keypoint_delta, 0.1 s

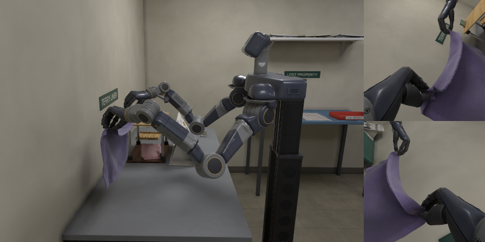R -283 297 1433, -65 75 -16, -46 -55 -70, 0, tips 17 42 124, 21 59 125, 4 55 128, -12 50 122, -28 51 109. L -291 301 1081, -64 74 19, 43 55 -72, 2, tips 14 -34 125, 21 -52 126, 4 -51 128, -13 -47 121, -28 -49 109. Base. Camera 1508, 0 24 97, 100 0 0

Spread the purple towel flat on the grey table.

R502508500501500501501500501t500519492i499491497m501490495l500500500 L502507500499499503503504497t503476491i499513495m500509495r500499501l501501500 B500500500
